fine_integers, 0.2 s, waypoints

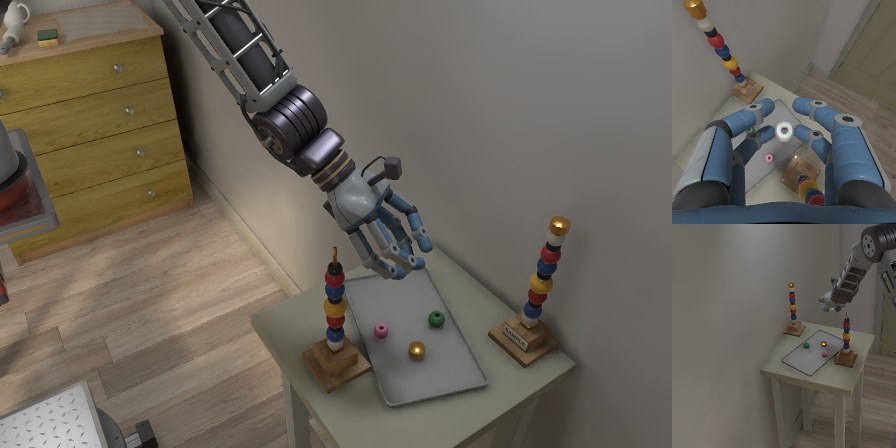R 692 -529 246, 40 -60 -69, -83 -56 0, 19, tips 18 -18 146, 18 17 146, -18 19 147, -18 -19 147. Camera 297 -957 761, 42 66 -62, 84 -54 0
69238,-52936,24559,22873,-12206,9723,1903,1842,-1760,14636,1842,1744,14632,-1842,1920,14667,-1842,-1861,14653

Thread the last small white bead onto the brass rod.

65598,-51211,28151,23520,-11371,10001,1891,1842,-1713,14649,1842,1792,14658,-1842,1363,14489,-1842,-1401,14512
